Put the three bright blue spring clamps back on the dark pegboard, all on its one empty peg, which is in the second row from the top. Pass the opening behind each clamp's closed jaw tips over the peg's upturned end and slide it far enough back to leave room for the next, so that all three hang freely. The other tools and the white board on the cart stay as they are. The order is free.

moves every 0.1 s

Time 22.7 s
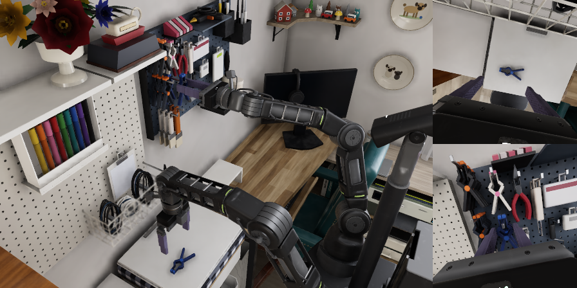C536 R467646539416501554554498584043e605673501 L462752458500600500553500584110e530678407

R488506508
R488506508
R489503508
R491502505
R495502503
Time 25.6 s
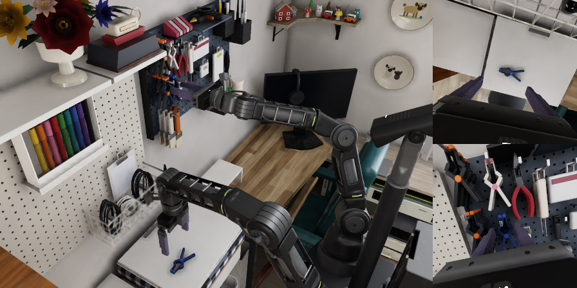C536 R464649541416500554554498584050e603674502 L462755458500600500547500588110e530678408

R537499478 L501512502500483501500
R541500481 L501511503500482501460
R544501488 L501511503500482500465
R544503501 L501511502501482500500
R542504514 L501511501501481500500
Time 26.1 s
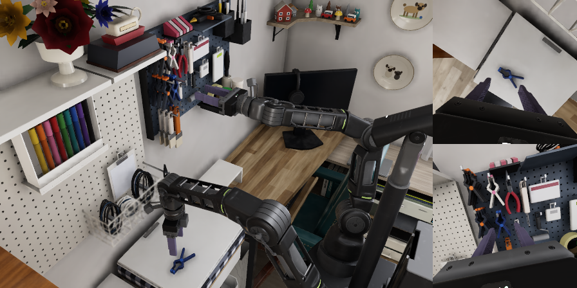C536 R486650534416499554554498584050e626671498 L462761460500600500515500599068e530679411

R538505525 L501511501500481500500
R534506531 L501511502500482500500
R530506535 L501510502500482501500
R527505537 L501510501500481501500
R526505538 L501511501500481500500
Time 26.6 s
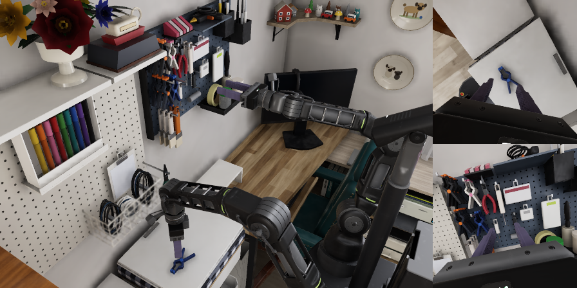C536 R504653551416500554553498584050e641673494 L463768461500600500478500598060e530679414

R525506537 L501511501500482500500
R525506537 L500511500501482500500
R524505535 L501511500501481500500
R519503528 L501511500500481500500
R513502519 L500511500500482501500
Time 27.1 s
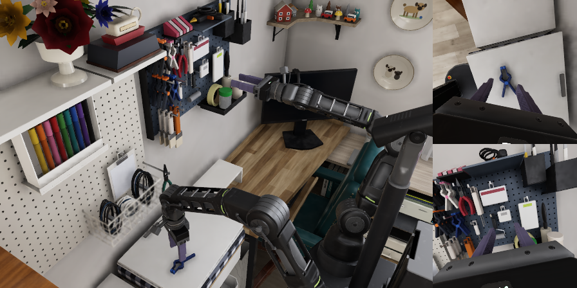C536 R516656570416500554554499584050e647675496 L463774461500600500448500585060e530681418

R507501510 L500511500500482501500
L501511499500481500500
L501512499500482500500
L500513499500483500500
L500514500501487500500
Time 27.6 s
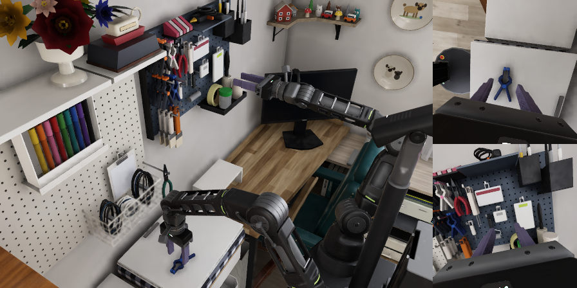C536 R518657574416500554554498584050e648676497 L463781462500600500420500559060e530682422

L501514500501492500500
L501508499
L501502499
hold
hold
L500499499
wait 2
